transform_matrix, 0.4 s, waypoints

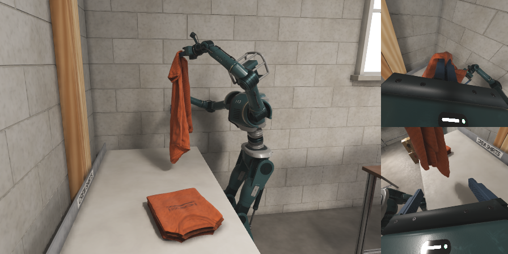R 485 -239 1163, 17 87 -47, 98 -19 0, 110. L 507 104 1572, 62 -76 -20, -78 -63 -1, 3. Base. Camera 689 1775 1527, -14 -96 -23, -99 14 0
right matrix: 0.087 0.981 0.172 0.485 0.459 -0.193 0.867 -0.239 0.884 0.003 -0.467 1.163; gripper: 0.110
left matrix: 0.118 -0.776 0.620 0.507 -0.159 -0.631 -0.759 0.104 0.980 -0.009 -0.198 1.572; gripper: 0.003
base: 0.000 0.000 0.000

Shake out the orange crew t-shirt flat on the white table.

left matrix: 0.106 -0.769 0.630 0.507 -0.128 -0.639 -0.759 0.102 0.986 0.000 -0.167 1.583; gripper: 0.000
